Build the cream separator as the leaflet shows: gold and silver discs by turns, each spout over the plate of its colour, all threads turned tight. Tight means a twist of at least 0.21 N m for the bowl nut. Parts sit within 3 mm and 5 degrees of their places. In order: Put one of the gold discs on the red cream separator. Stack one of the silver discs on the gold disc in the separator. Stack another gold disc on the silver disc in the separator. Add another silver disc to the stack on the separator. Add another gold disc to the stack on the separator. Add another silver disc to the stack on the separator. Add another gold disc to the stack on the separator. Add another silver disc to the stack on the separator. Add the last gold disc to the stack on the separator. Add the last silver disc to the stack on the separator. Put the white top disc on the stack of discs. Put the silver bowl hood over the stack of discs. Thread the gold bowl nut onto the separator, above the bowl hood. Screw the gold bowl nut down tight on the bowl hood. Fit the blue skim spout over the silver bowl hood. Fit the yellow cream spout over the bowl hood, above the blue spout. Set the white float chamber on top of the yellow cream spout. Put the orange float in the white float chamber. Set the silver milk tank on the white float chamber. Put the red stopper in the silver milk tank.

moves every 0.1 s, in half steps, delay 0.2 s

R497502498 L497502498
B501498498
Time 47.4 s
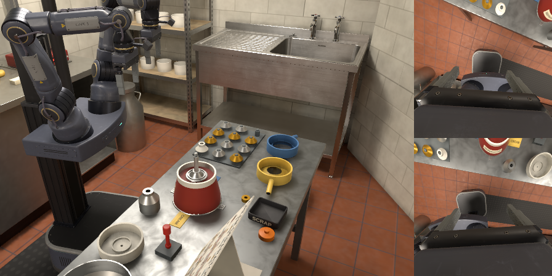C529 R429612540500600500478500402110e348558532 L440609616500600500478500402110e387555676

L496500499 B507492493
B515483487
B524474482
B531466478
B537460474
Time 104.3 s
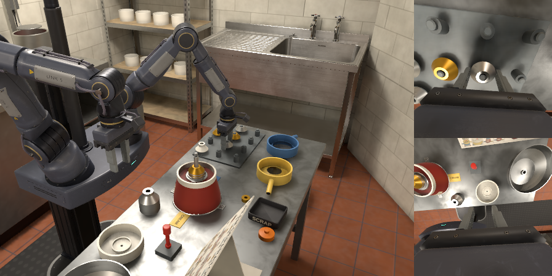C529 R438632448500600500454500411040e360558465 L519703592500600500454500411057e474578588

L479420449499500502500
L469418424495500504500
L463424408491500506500
L460432398488500507500
L460436395486500507500
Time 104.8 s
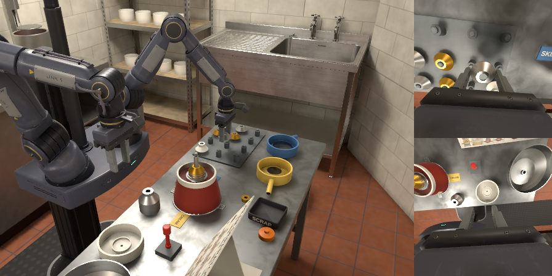C529 R438632448500600500454500411040e360558465 L515687582499600498454498411057e462568586

L458440394484500509500
L457444392484500509500
L457446389483500508500
L456450386483500508500
L456454386483500508500
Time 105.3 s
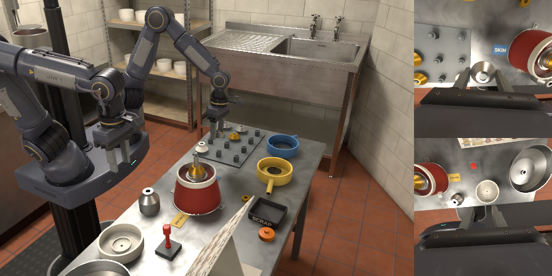C529 R438632448500600500454500411040e360558464 L504668551492599485455483412057e449560585

L456458386484500509500
L455464385486500507500e508506450
L455472385489500505500
L459490393493500503500
L466508412
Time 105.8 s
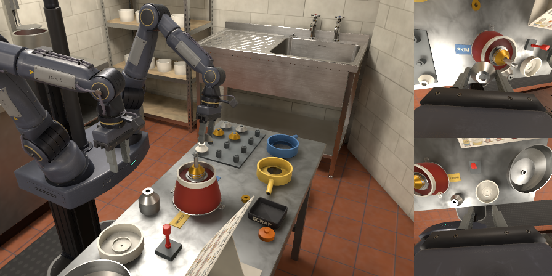C529 R438632448500600500454500411040e360558464 L493657520485595472457468416057e446559578

L476524445497500501500
L490530479
L497522498
hold
hold
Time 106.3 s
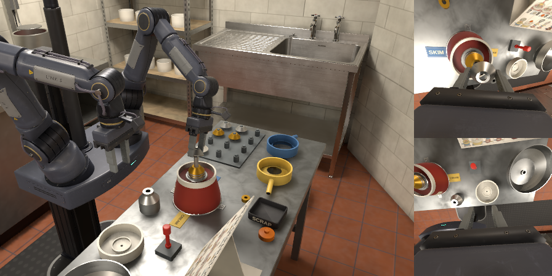C529 R438632448500600500454500411040e360558465 L487660504484594470457466416057e448561570

hold
hold
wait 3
L498520503
L498536503
L497530501
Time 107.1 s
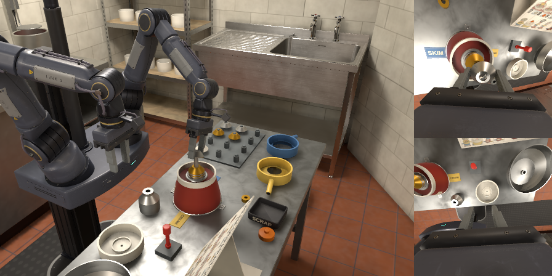C529 R438632448500600500454500411040e360558465 L487662504484594469457466417057e448561569

L498512499502500497500
L497506501514500490500
L498510506526500486500
L500516507533500484500
L502524508534500482500
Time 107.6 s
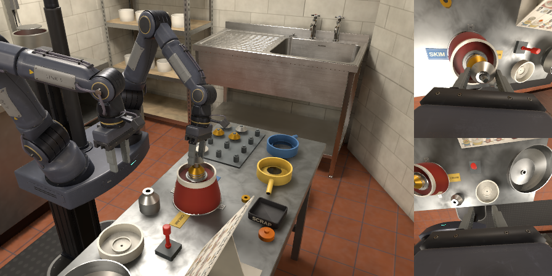C529 R438632448500600500454500411040e360558465 L487666504488596476455473415057e449562566

L502538508527500485500
L498546506519500489513
L499530504
hold
L498504503500500500500
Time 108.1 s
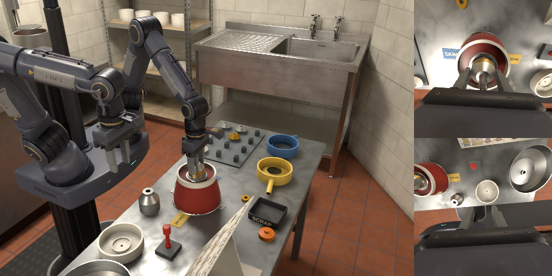C529 R438632448500600500454500411040e360558465 L487675505501600500454500411057e443565550

hold
hold
L499498502
hold
L499500502
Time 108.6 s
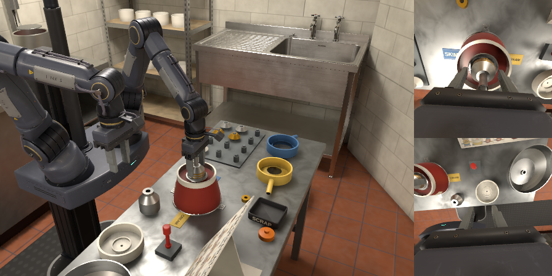C529 R438632448500600500454500411040e360558465 L487675505500600500454500411070e443565550

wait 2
L498482503
L498456503
L500424507
L505404518
L517412550
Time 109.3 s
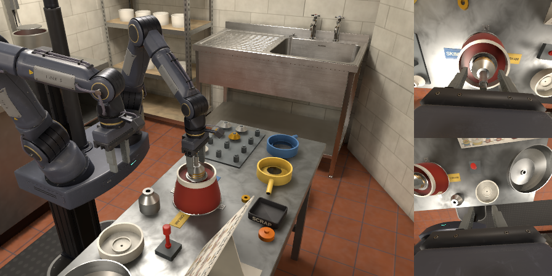C529 R438632448500600500454500411040e360558465 L487671505500600500454500411070e442564552

L529434582
L540466609e511492551
L543490618
L544508624
L544520624
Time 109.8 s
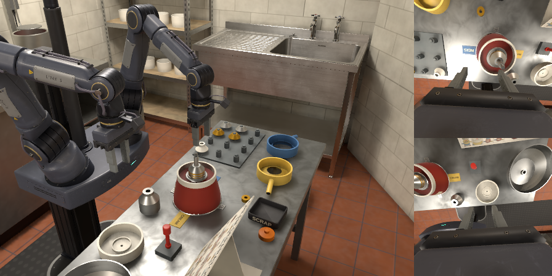C529 R438632448500600500454500411040e360558465 L495652524500600500454500411070e439557573

L545530622
L543534618
L544538621
L543542618
L543546616
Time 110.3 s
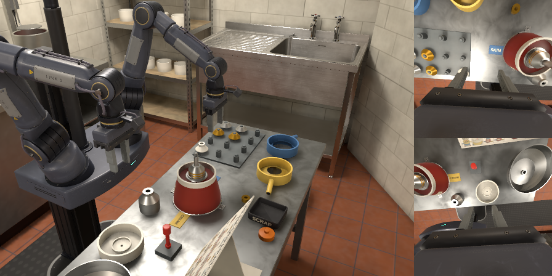C529 R438632448500600500454500411040e360558465 L506657553500600500454500411070e442558583

L543552616
L540556612
L540558612500498500500e577544497
L540564609
L538570605
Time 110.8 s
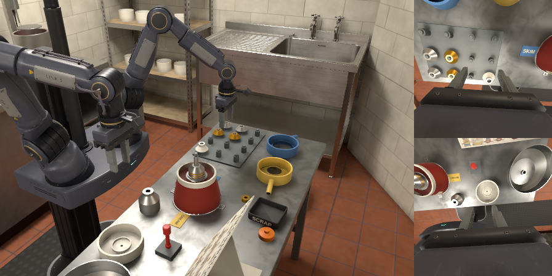C529 R438632448500600500454500411040e360558465 L519671586500600500454500411070e457565588

L533578595
L528580577
L515572549
L504552519
L499526502
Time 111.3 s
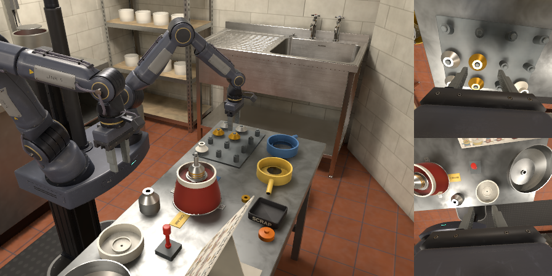C529 R438632448500600500454500411040e359558465 L529691611499600500455499411070e473579594

hold
hold
hold
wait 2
L497500498
hold
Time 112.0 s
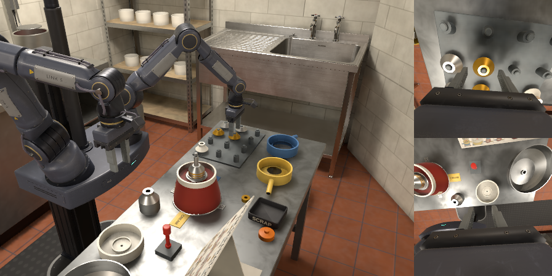C529 R438632448500600500454500411040e360558465 L529696612500600500454500411070e475581595

hold
hold
L497514501
L497528501
L497536498
L497534498
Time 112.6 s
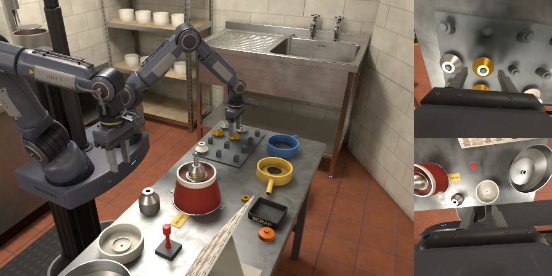C529 R438632448500600500454500411040e360558465 L529697611500600500454500411070e475581594

L498522499
hold
hold
L496500502501500498483
hold
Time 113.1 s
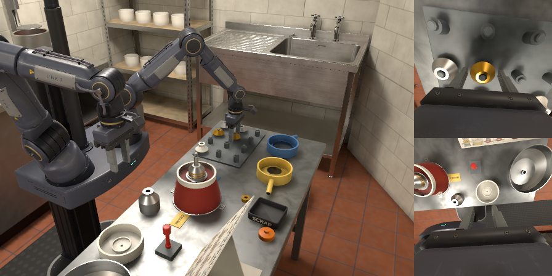C529 R438632448500600500454500411040e360558465 L529703611500600500454500411070e478585595

L497500501
hold
hold
hold
hold
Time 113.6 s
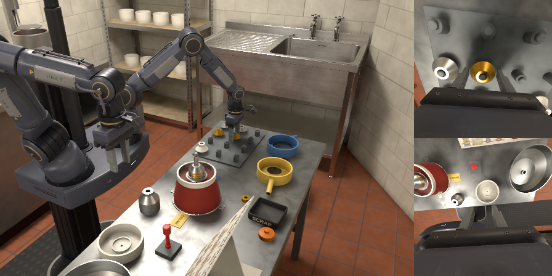C529 R438632448500600500454500411040e360558465 L529703611500600500454500411057e478584595

L497500501500500500495
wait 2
L498482499
L494460494
L485438468
L473426440499500502500
L463424415496500502500
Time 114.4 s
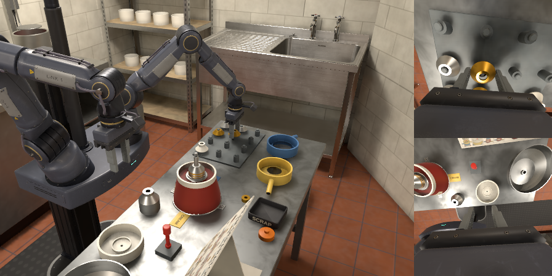C529 R438632449500600500454500411040e360558465 L528697610500600500455500411057e476582594

L457428399492500504500
L454436394491502506500
L452440388488502507500e464472468
L452448388486500507500
L453448384486500507500
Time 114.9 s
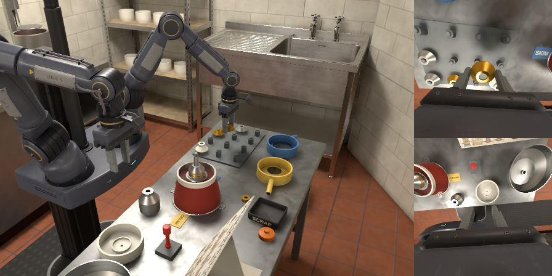C529 R438632448500600500454500411040e360558464 L517677582497600494454493412057e458565587

L453452384486500507500
L450454382484500509500
L450458384484500509500
L450458382486500507500
L449462379487500508500
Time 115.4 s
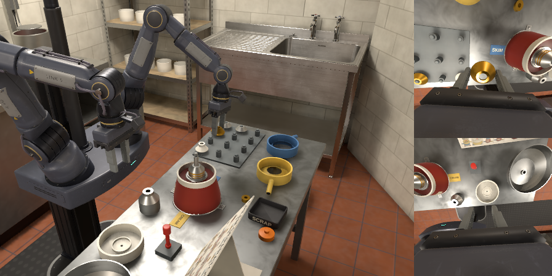C529 R438632448500600500454500411040e360558464 L506665554491598482455480413057e450561586

L449466379488500507500
L449472379489500505500
L451480383489500505500e507508440
L454494389
L460508405
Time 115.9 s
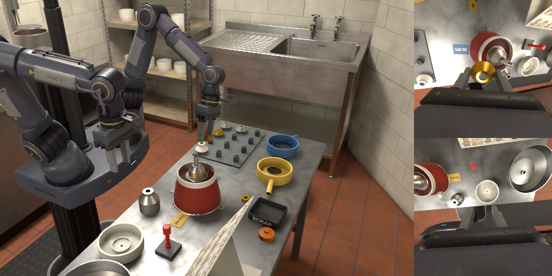C529 R438632448500600500454500411040e360558464 L492655518485595471457467416057e445559578

L472524438
L486532471
L496522495
hold
L499500504498500499500
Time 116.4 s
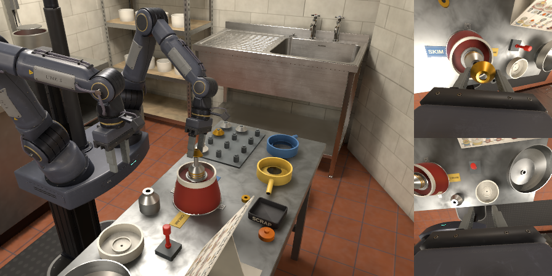C529 R438632448500600500454500411040e360558465 L486660504484594470457466416057e446561568

L498500503
hold
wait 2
L499502504
hold
hold
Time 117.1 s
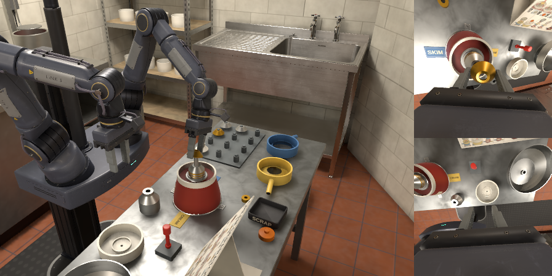C529 R438632448500600500454500411040e360558465 L486660504485594470457466417057e446561569

L498500503
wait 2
L499520502
L499536502501500498500
L498528499
L497512498502500497500
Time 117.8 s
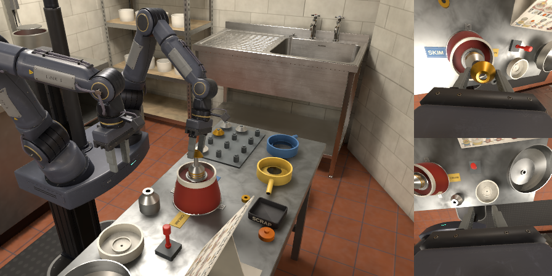C529 R438632448500600500454500411040e360558465 L486662504485594470457466417057e447561568

R498500503 L497506501513500492500
L498512506526500486500
L500518507534500482500
L502524508534500482500
L500532507527500485500
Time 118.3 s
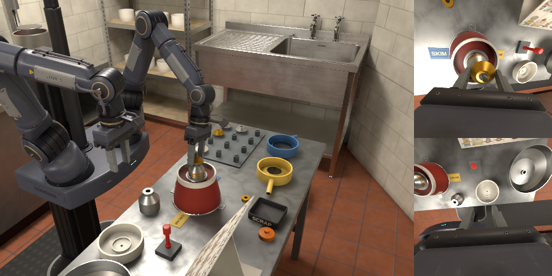C529 R438632448500600500454500411040e360558465 L487667504491598482455480413057e444562559

L501536506518500491513
L499526504511500495500
hold
hold
hold
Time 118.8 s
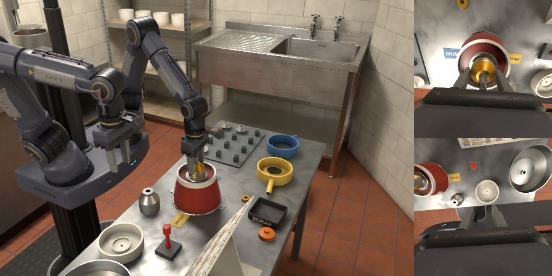C529 R438632448500600500454500411040e360558465 L487674505501600501454501411057e441565549

hold
hold
hold
L499480502
L498452503
L500416510
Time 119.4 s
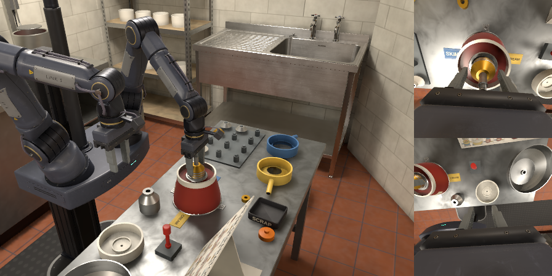C529 R438632448500600500454500411040e360558465 L487672505501600501454501411070e440564549

L506394523
L521402558
L535422591e504484558
L544460614e513492552
L549486625e521498548
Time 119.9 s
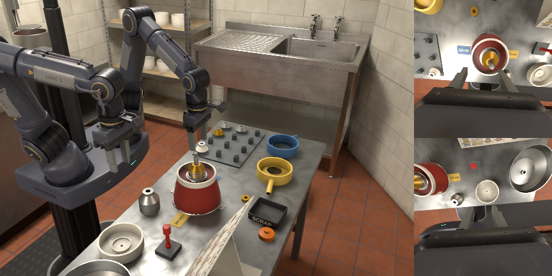C529 R438632448500600500454501411040e360558464 L492649516501600500454501411070e436557566

L551508628500498500500e528504541
L551520628e530506530
L547528626500500500500e535510519
L547534623e539514510
L547540623e548518501
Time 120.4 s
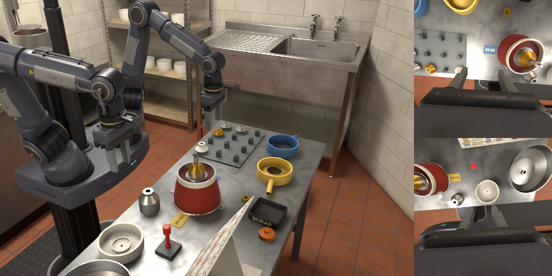C529 R438632448500600500454500411040e360558464 L504650546501600500454500411070e438556580

L546542621
L545546622
L546550621
L548554619500500500500
L546556618
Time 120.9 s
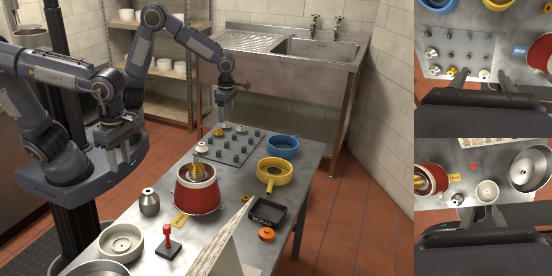C529 R438632448500600500454500411040e360558464 L517661579500600500454500411070e447559586

L544560617
L543562616
L542566613
L543570611
L538572601
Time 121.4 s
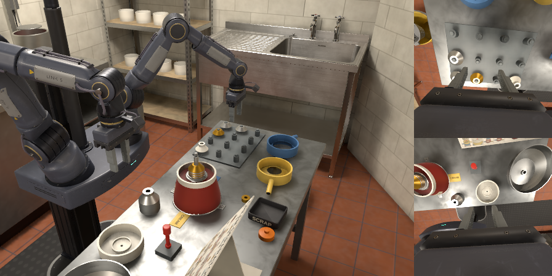C529 R438632449500600500454500411040e360558465 L530676609500600499454499411070e464570591

L531572583
L517562550e552570513
L507546519
L500522500
L496508499
